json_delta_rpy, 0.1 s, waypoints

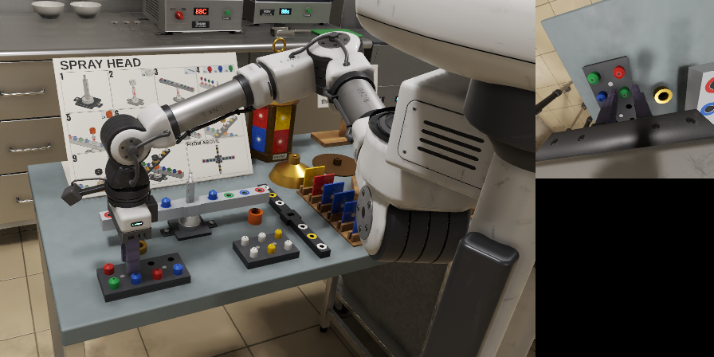R 670 83 31, -1 1 -100, 93 -37 -1, 26. Base. Camera 45 507 590, 56 -69 -46, -75 -66 9

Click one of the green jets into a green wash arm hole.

{"arm": {"position": {"x": 0.0, "y": 0.0, "z": 0.6}, "rotation": {"roll": 0.1, "pitch": -0.3, "yaw": 0.3}, "grip": 0.00}, "base": {"forward": 0.4, "left": 0.0, "turn_left": 0.0}}
